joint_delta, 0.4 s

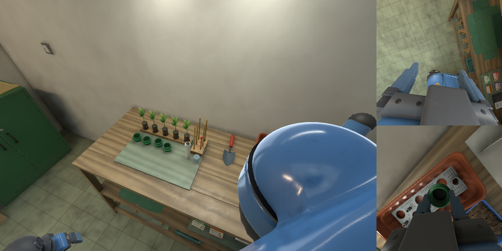R joints 93 55 47 0 -88 2, 39 -907 218, -2 -25 -97, -100 10 0, 44. L joints 1 0 121 0 -106 -1, 466 219 133, 26 0 -97, 0 -100 0, 94. Torso joints 717. Base. Camera 95 -52 848, 57 -46 -68, -62 -78 0

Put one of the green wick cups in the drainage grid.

R507512475500517494490 L499499501499500500500 B500500500
